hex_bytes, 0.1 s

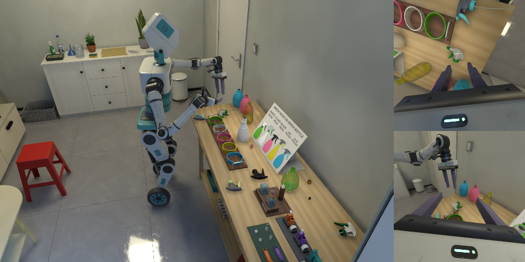R 102 950 1791, 42 29 86, 89 8 -46, 108. L 175 1061 2074, 11 98 -19, -61 21 76, 50. Base. Camera 1239, -1 57 82, 100 2 0

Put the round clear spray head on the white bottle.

7798B97FF7387C78502807DE7B388B7A67DC8CD9BF800800800
